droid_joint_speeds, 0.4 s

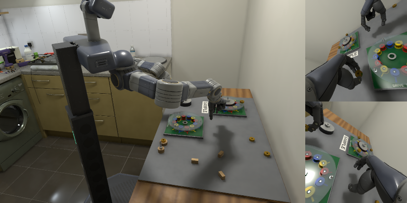R joints 79 92 -105 90 109 -39 -27, 500 -366 104, 2 2 -100, 88 47 2, 54, tips 15 12 125, 24 82 126, 6 81 125, -10 40 66, -22 39 60. L joints -1 70 -83 92 36 -82 66, 434 -137 106, -1 0 -100, -90 43 1, 17, tips 15 -30 124, 24 -63 125, 7 -61 125, -10 -41 57, -22 -41 52. Torso joints 614. Base. Camera -250 -1078 707, 42 78 -45, 86 -50 -6

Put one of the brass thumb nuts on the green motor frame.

[-0.19, -0.23, 0.12, -0.94, 0.17, -0.23, -0.37, 0.43, 0.000, 0.000, 0.000, 0.000, 0.000, 0.000, 0.000, 0.000, 0.000, 0.000, 0.000, 0.000, 0.000, 0.000, 0.000, -0.38, -0.04, -0.03, -0.23, -0.13, -0.01, 0.23, 0.97, 0.000, 0.000, 0.000, 0.000, 0.000, 0.000, 0.000, 0.000, 0.000, -0.002, -0.006, -0.003, -0.001, -0.002, -0.002, 0.008, 0.000, 0.000, 0.000]
